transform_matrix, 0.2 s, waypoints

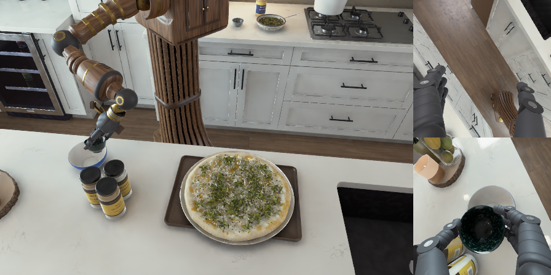R 308 -645 145, -33 -57 -76, -59 75 -30, 71, tips 0 -47 145, 23 29 146, 0 42 147, -23 38 147. L 456 692 526, 40 -3 -92, 13 -99 9, 126, tips 0 76 145, 23 -74 147, 0 -74 147, -23 -74 147. Camera 1245 -830 979, -57 44 -69, 61 79 -1
right matrix: -0.735 -0.594 -0.328 0.308 -0.351 0.747 -0.565 -0.645 0.580 -0.300 -0.757 0.145; gripper: 0.071; thumb: 0.000 -0.047 0.145; index: 0.023 0.029 0.146; middle: 0.000 0.042 0.147; ring: -0.023 0.038 0.147
left matrix: 0.908 0.134 0.397 0.456 0.158 -0.987 -0.029 0.692 0.388 0.089 -0.917 0.526; gripper: 0.126; thumb: 0.000 0.076 0.145; index: 0.023 -0.074 0.147; middle: 0.000 -0.074 0.147; ring: -0.023 -0.074 0.147

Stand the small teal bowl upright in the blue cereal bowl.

right matrix: -0.652 -0.617 -0.440 0.290 -0.406 0.775 -0.485 -0.661 0.640 -0.138 -0.756 0.145; gripper: 0.056; thumb: 0.000 -0.034 0.144; middle: 0.000 0.030 0.146; ring: -0.023 0.028 0.146
left matrix: 0.908 0.134 0.397 0.456 0.158 -0.987 -0.029 0.692 0.388 0.089 -0.917 0.525
